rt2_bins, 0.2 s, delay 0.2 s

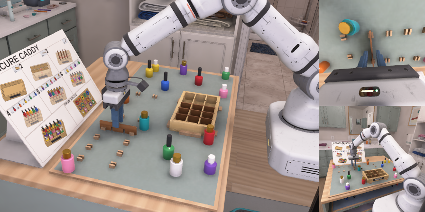R 658 228 50, 0 0 -100, 1 100 0, 24. Base. Camera 336 1026 601, 20 -84 -50, -97 -25 4

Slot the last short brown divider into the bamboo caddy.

0 128 128 127 128 128 128 227 128 128 128
